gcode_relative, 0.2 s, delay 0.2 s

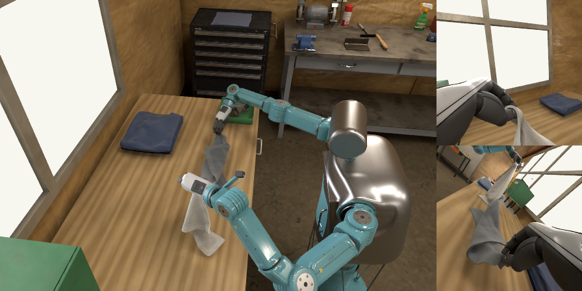R 640 -411 929, 14 27 -95, 41 86 30, 0, tips 16 42 123, 21 55 125, 4 57 125. L 634 226 1212, 25 -68 -70, -93 3 -36, 0, tips 17 -40 124, 22 -55 125, 6 -56 124. Base. Camera 447 947 1979, 11 -76 -64, -99 -15 1

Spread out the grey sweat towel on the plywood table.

G4 P0
